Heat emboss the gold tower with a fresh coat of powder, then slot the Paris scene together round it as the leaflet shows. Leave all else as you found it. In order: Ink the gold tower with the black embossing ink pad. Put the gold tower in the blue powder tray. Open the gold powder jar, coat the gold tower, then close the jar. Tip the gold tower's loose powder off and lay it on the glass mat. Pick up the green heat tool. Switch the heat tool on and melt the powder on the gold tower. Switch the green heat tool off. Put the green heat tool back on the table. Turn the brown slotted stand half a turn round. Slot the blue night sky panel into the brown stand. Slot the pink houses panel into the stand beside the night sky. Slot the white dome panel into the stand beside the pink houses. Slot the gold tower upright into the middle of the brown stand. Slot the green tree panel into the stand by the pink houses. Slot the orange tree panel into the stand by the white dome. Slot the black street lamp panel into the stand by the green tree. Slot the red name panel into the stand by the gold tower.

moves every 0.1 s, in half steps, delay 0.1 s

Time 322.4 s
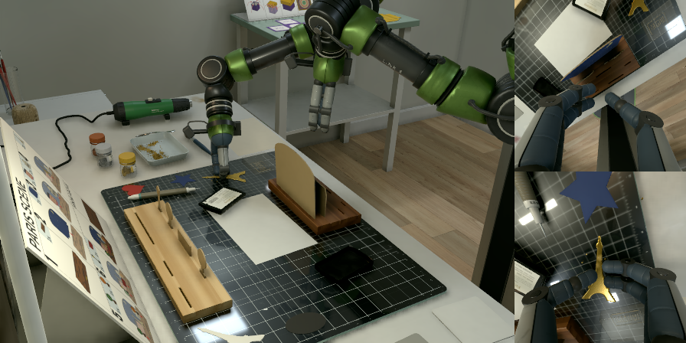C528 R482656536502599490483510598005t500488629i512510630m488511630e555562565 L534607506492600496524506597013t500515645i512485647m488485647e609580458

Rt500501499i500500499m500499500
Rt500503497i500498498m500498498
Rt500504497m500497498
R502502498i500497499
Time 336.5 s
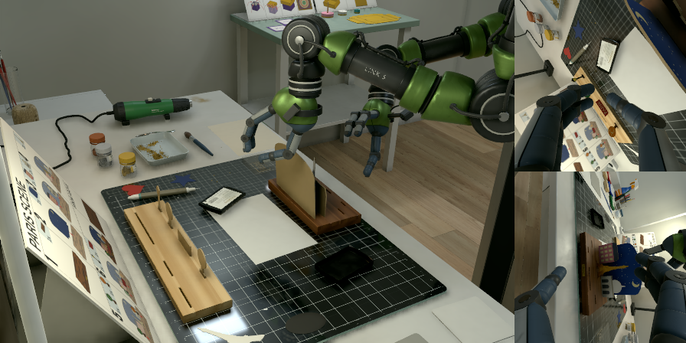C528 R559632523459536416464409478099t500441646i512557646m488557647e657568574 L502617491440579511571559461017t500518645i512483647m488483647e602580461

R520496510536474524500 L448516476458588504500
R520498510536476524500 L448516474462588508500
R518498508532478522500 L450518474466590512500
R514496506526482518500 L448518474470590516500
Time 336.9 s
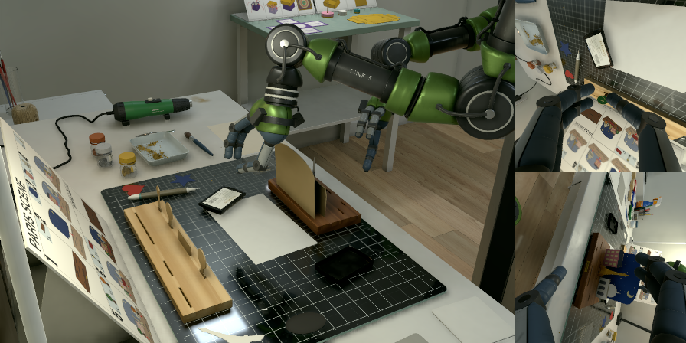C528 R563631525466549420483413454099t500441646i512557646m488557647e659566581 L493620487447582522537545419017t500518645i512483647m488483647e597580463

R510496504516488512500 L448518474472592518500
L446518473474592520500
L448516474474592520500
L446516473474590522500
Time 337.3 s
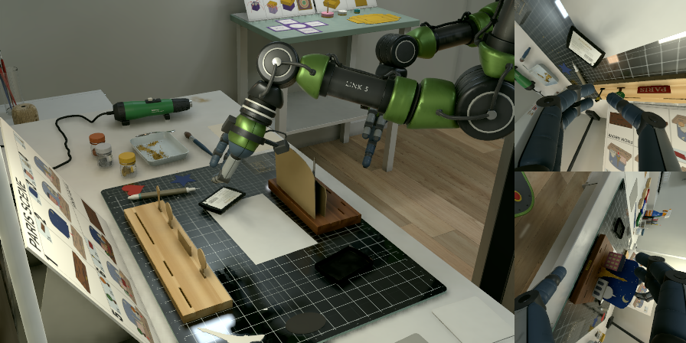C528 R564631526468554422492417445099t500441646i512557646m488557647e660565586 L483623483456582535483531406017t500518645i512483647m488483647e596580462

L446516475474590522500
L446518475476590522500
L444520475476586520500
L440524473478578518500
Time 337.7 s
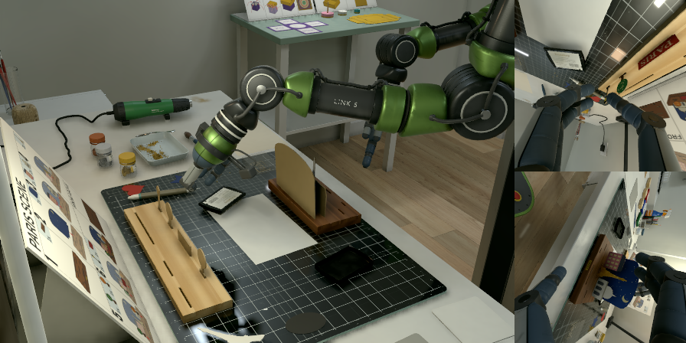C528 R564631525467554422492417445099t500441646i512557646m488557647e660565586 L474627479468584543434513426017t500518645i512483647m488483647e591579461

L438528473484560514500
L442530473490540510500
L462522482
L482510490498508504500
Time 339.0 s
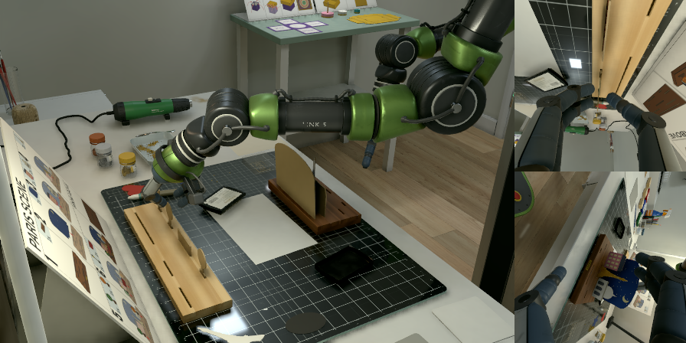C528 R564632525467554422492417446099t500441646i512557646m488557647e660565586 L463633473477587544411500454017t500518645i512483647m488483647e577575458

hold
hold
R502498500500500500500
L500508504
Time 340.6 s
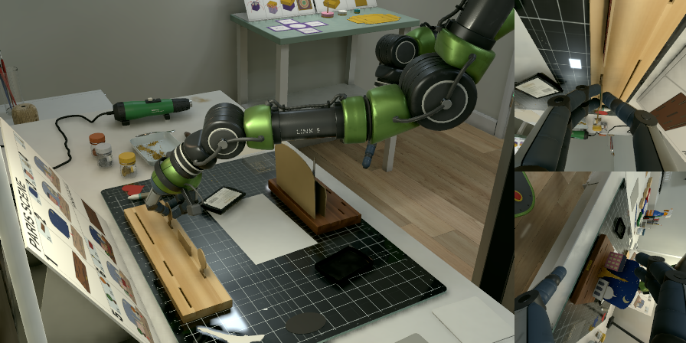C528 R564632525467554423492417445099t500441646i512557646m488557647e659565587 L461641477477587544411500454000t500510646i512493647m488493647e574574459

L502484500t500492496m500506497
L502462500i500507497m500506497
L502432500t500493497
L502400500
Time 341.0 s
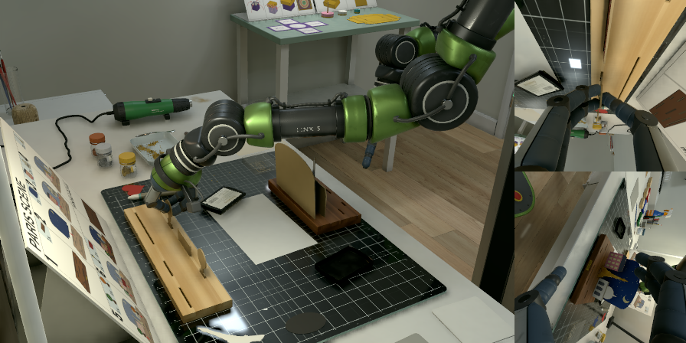C528 R564632525467554423492417445099t500441646i512557646m488557647e659565587 L461638477477587544411500454000t500508644i512494646m488494646e574574459

L502374500
L512364502
L530372504500500498500
L564398509
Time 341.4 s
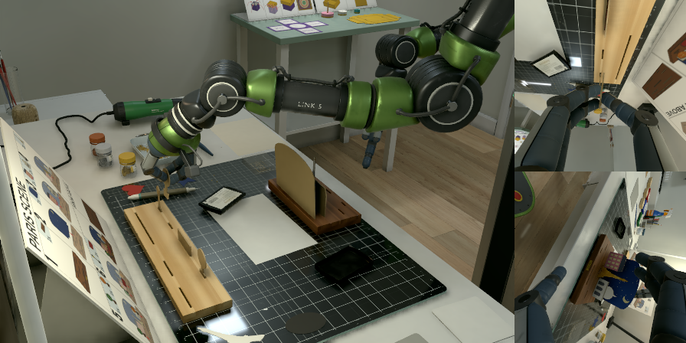C528 R564632525467554423492417445099t500441646i512557646m488557647e659565587 L461619477477587544411500454000t500509645i512494646m488494646e576575459

L598434513502500496500
L628464517
L646486519504502496500
L654496521502502496500
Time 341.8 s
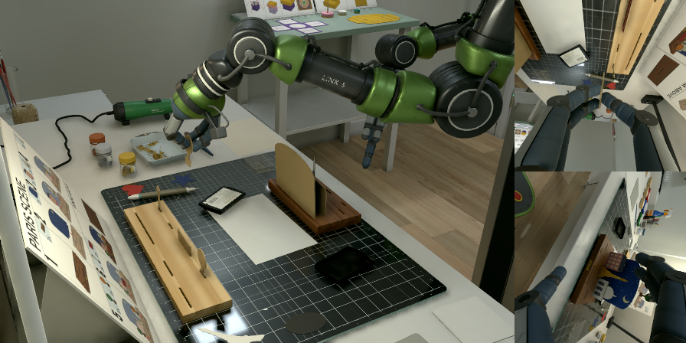C528 R564632525468554423492417445099t500441646i512557646m488557647e659565587 L475605479478587544411501454000t500509645i512494646m488494646e587578460

L656500521502502496500
L656502521502502496500
L656502521504500494500
L654502521
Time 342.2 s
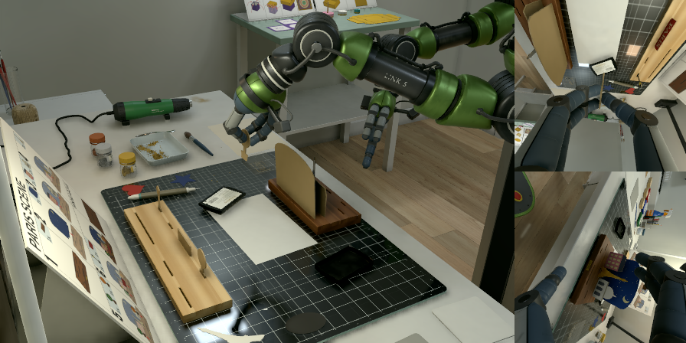C528 R564632525467554423492417445099t500441646i512557646m488557647e659565587 L501604483479587545411503454000t500509645i512494646m488494646e611580459

L654500521
L650508519502502496500
L642520517502502496500
L618548515502502496500
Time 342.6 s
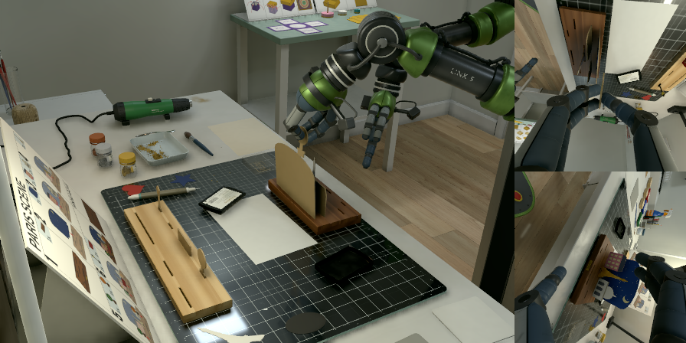C528 R564632525467554423492417445099t500441646i512557646m488557647e659565587 L528605487481587546411505454000t500509645i512494646m488494646e637575453

L584580511502502496500
L550610506
R498500500 L522626502
L508618502502500498500
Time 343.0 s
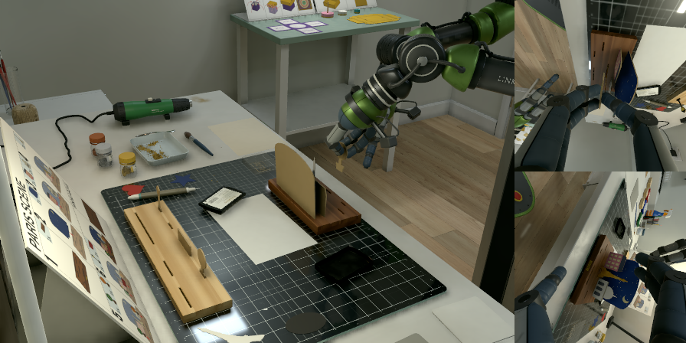C528 R564631525467554423492417445099t500441646i512557646m488557647e659565587 L545616489483586547411507455000t500509645i512494646m488494646e652568445

L502594500
L502560500
L502530500
L500510500
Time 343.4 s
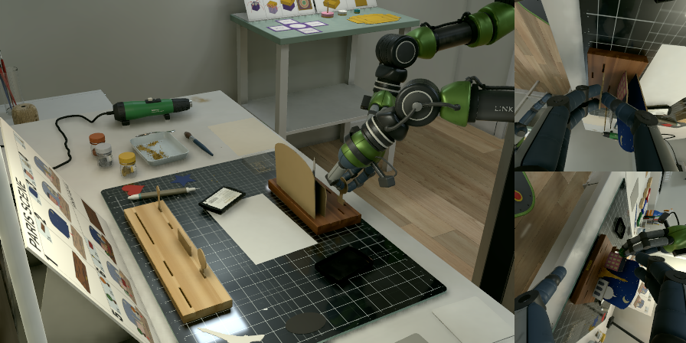C528 R564632525467554423492417445099t500441646i512557646m488557647e659565587 L546634489484586548411509455000t500509645i512494646m488494646e651568445

hold
hold
hold
L500504500498502500500
L502508502496504500500
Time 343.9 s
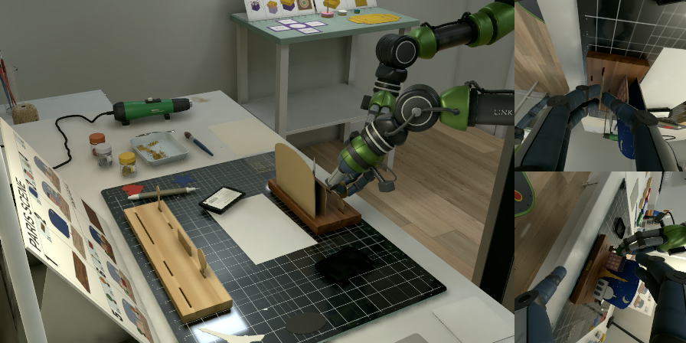C528 R564632525467554423492417445099t500441646i512557646m488557647e659565587 L546635489484586548411508455000t500509645i512494646m488494646e651568445

L502510502496506498500
L502508502496506498500
L500506502
hold
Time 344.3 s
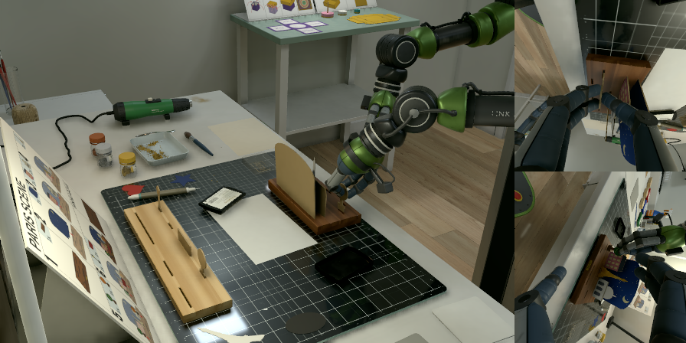C528 R564632525467554423492417445099t500441646i512557646m488557647e659565587 L546637490486587546410508457000t500509645i512494646m488494646e650569445

hold
hold
L502500500
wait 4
L502502500500502500500
L502506500
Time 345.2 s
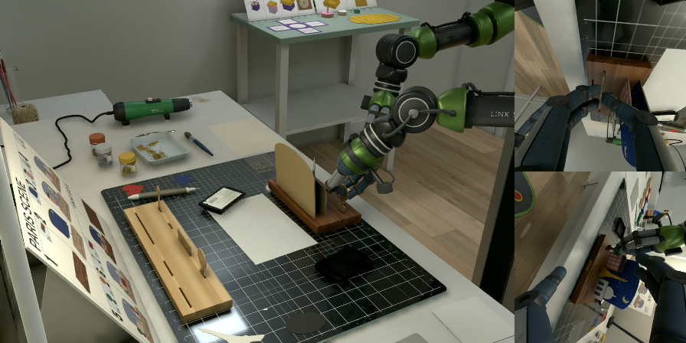C528 R564632525467554423492417445099t500441646i512557646m488557647e659565587 L546637490486588546410508458000t500509645i512494646m488494646e650569445

L502510500500502502500
L500512498
L500512498
L500512500
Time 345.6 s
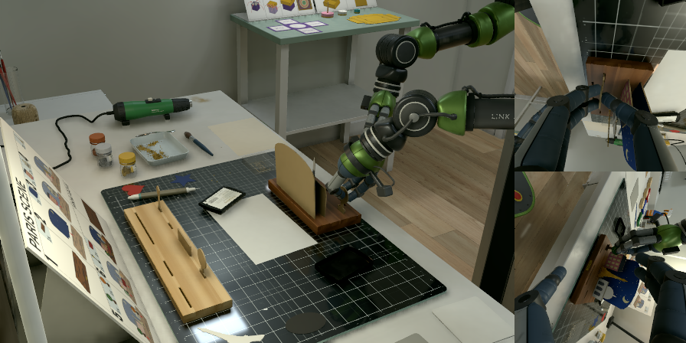C528 R564632525467554423492417445099t500441646i512557646m488557647e659565587 L547639490486588546409507459000t500509645i512494646m488494646e650569445

hold
hold
hold
hold
hold
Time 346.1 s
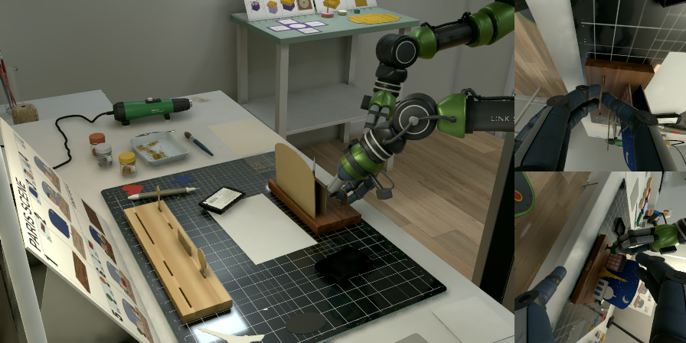C528 R564632525467554423492417445099t500441646i512557646m488557647e659565587 L547640490486587546409507459000t500509645i512494646m488494646e650569445

L500502500
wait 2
Lt500497499i500504499m500503499
Lt500501500i500500501m500500501
Lt500502500i500498500m500498500
Lt500503500i500497500m500497500
Lt500503500i500496499m500496499
Lt500505500i500494500m500494500
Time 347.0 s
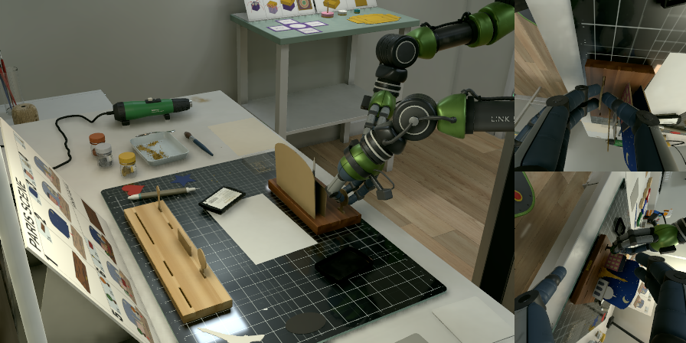C528 R564632525467554423492417445099t500441646i512557646m488557647e659565587 L547640490486588546409507459001t500511645i512492647m488492647e650569445

Lt500503500
Li500496500
Lt500501501m500498500
L500498498
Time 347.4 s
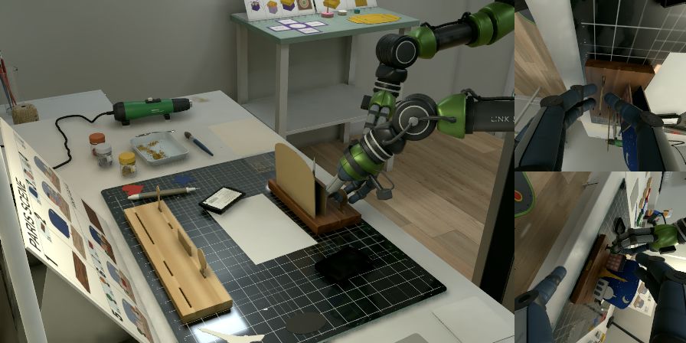C528 R564632525467554423492417445099t500441646i512557646m488557647e659565587 L547640490486588546409507459011t500515645i512487647m488487647e650569445

L500492496
L502478492
L504454488t500503500i500497500m500497500
L504424486
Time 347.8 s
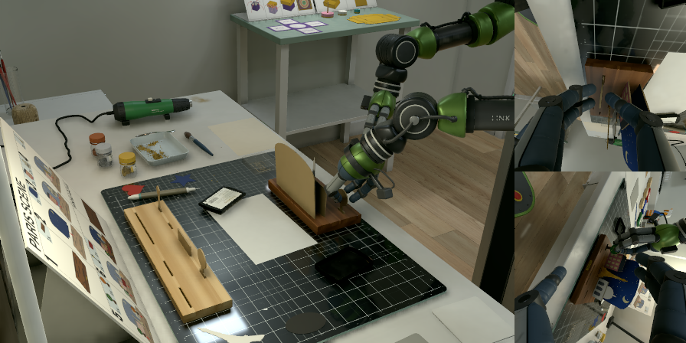C528 R564632525467554423492417445099t500441646i512557646m488557647e659565587 L547639489486588546409507459013t500515646i512486646m488486646e650569445

L500398486498500498500
L492382488494500498500
L470392480488500496500
L442418465484500494500
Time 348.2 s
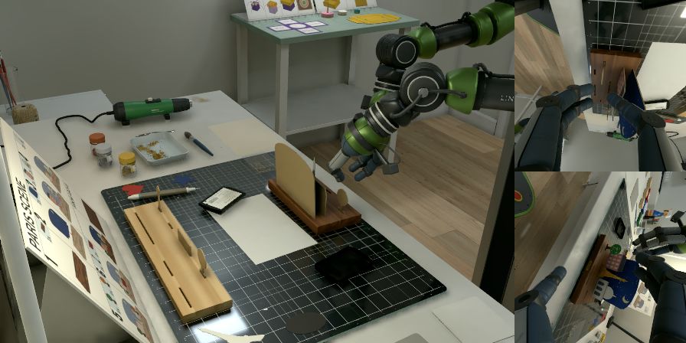C528 R564632525467554423492417445099t500441646i512557646m488557647e659565587 L547624487486588545409507458018t500518646i512483646m488483646e653567447

L415452445478500492500
L393480433476498492500
L381502423474498492500
L377518421474498492500
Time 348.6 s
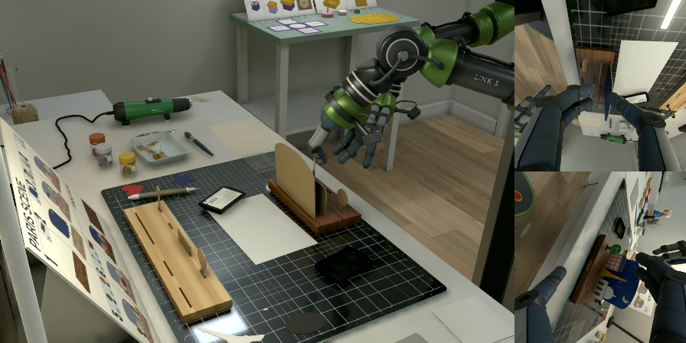C528 R564632525467554423492417445099t500441646i512557646m488557647e659565587 L535613479490593535410506458018t500518646i512483646m488483646e640574454

L377530419474498492500
L379536421474498494500
L379540421474498494500
L379540421472498494500
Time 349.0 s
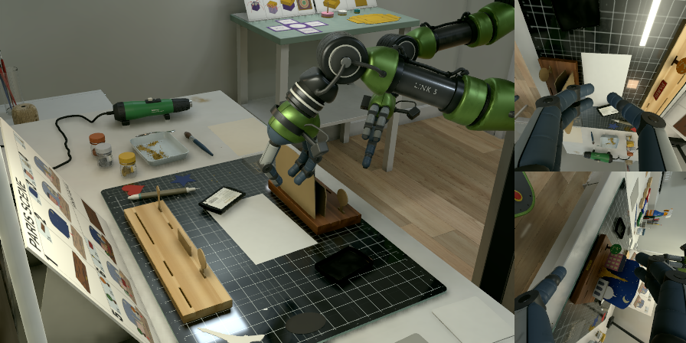C528 R564632525467554423492417445099t500441646i512557646m488557647e659565587 L513617464495598521410505456018t500518646i512483646m488483646e617580459

L381542423474498494500
L383546423476498494500
L393548429480500496500
L409548439486500498500
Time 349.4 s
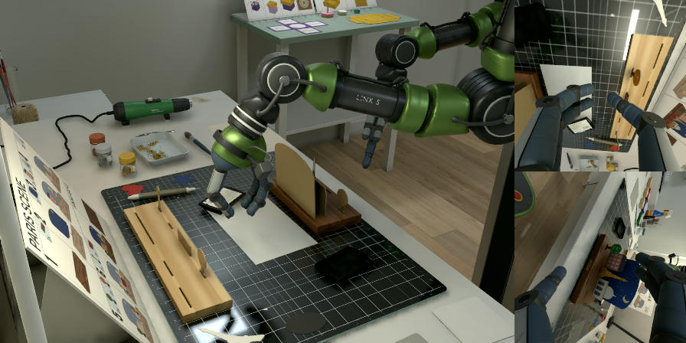C528 R564632525467554423492417445099t500441646i512557646m488557647e659565587 L493625450499600507411502454018t500518646i512483646m488483646e594579458

L436538457
L468522478496500502500
hold
hold
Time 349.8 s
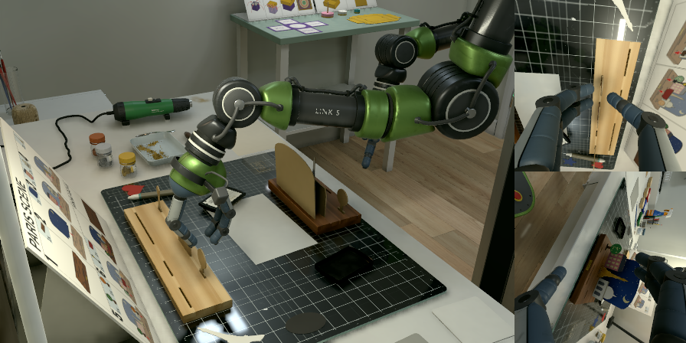C528 R564632525467554423492417445099t500441646i512557646m488557647e659565587 L480632441501600501411501454018t500518646i512483646m488483646e581577457

hold
hold
hold
L500518502
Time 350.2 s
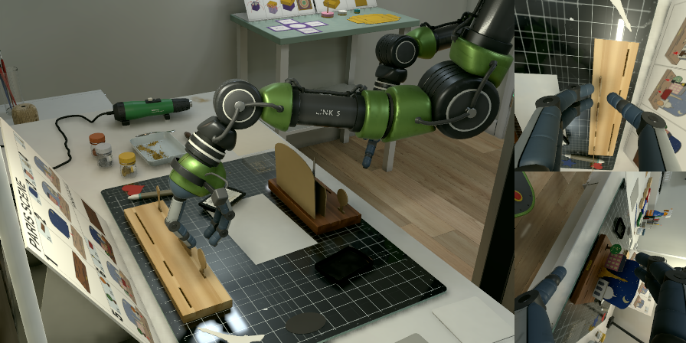C528 R564632525467554423492417445099t500441646i512557646m488557647e659565587 L480632441500600500411500454018t500518646i512483646m488483646e581577457

L500534502t500495500i500504500m500504500
L502544502m500505500
L502540500t500495500i500504500
L502528500t500494500i500505500m500505500
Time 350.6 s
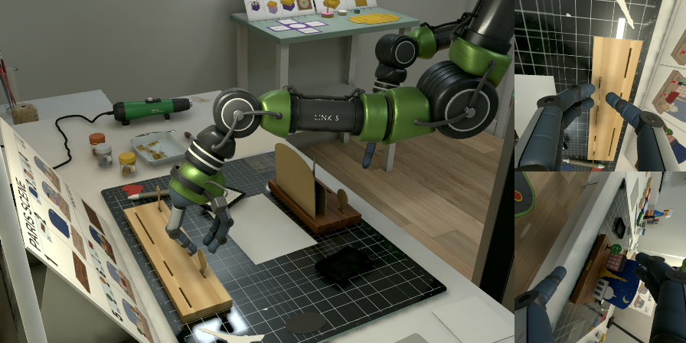C528 R564632525467554423492417445099t500441646i512557646m488557647e659565587 L479637441501600500411501454013t500515646i512485646m488485647e581576457

L502516500t500495500i500505500m500505500
Lt500494500i500505500m500505500
Lt500495500i500505500m500505500
Lt500496500i500505500m500505500
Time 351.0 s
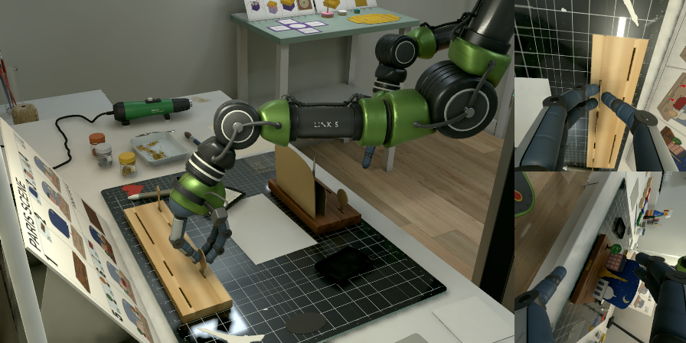C528 R564632525467554423492417445099t500441646i512557646m488557647e659565587 L479641441500600500411500454002t500509646i512490647m488491647e581576457

Lt500498499i500501499m500501499
Lt500495497i500503498m500503498
L502496500t500491495i500505497m500505497
L502486500i500506497m500507497
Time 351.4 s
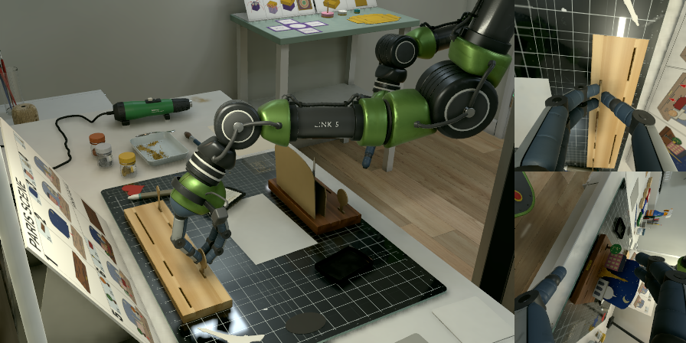C528 R564632525467554423492417445099t500441646i512557646m488557647e659565587 L479641441500600500411500454000t500508646i512491647m488492647e581576457

L502472500
L502442500
L502412500i500506498
L502380500
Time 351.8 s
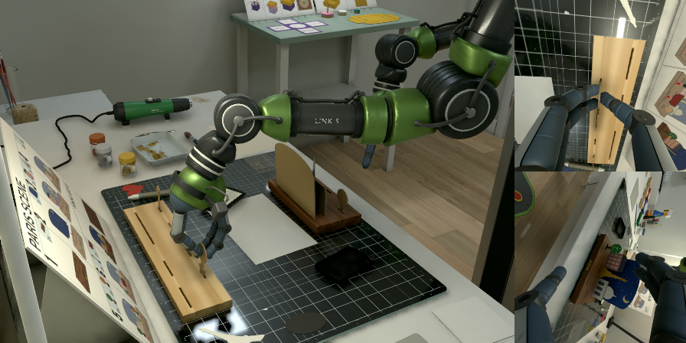C528 R564632525468554423492417445099t500441646i512557646m488557647e659565587 L479637441500600500411500454000t500507645i512492646m488492646e581577457

L504362502
L510362514
L520376532502500498500
L539410564502500496500
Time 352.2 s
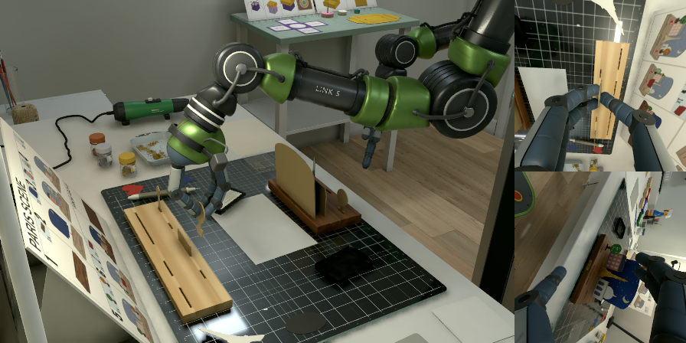C528 R564632525467554423492417445099t500441646i512557646m488557647e659565587 L480615442500600500411500454000t500507645i512492646m488492646e580576457

L555440595
L571472619502500496500
L577488629502500496500
L579498635502500494500
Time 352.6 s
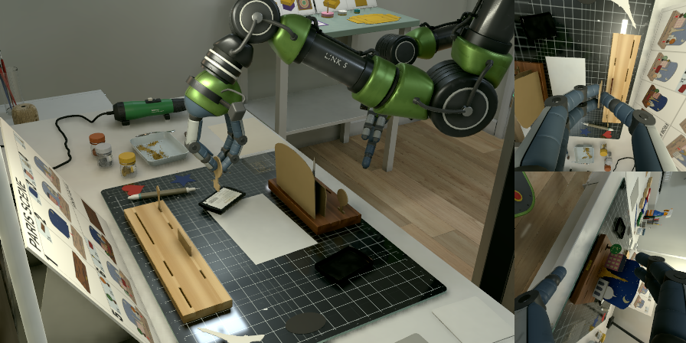C528 R564632525467554423492417445099t500441646i512557646m488557647e659565587 L488602456501600501411501454000t500507645i512492646m488492646e583577460

L579500635
L579500635502500496500
L579500635502500496500
L579500635504500496500
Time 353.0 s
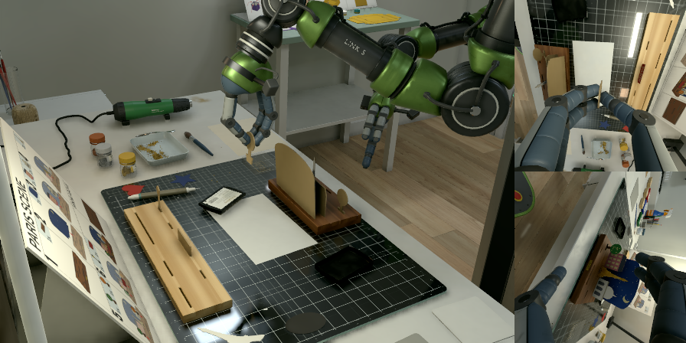C528 R564632525467554423492417445099t500441646i512557646m488557647e659565587 L501602479503600501411503454000t500507645i512492646m488492646e591579464

L579500635
L579502635504500496500
L579504633502500494500
L573520625
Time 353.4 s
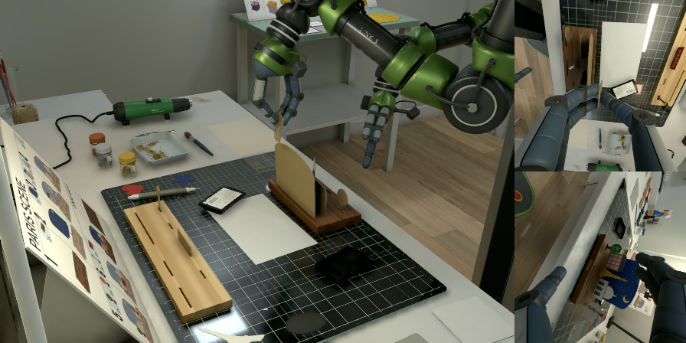C528 R564632525467554423492417445099t500441646i512557646m488557647e659565587 L514602503504600502411505454000t500507645i512492646m488492646e594579467

L565540611502500496500
L547576580502500496500
L530606550504500496500
L514626522
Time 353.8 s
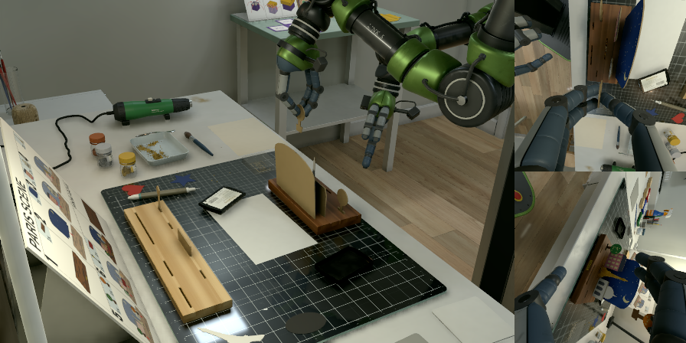C528 R564632526467554423492417445099t500441646i512557646m488557647e659565587 L525608522507600503411507454000t500507645i512492646m488492646e595579471

L506630508
L504610500
L502582498
L502546498
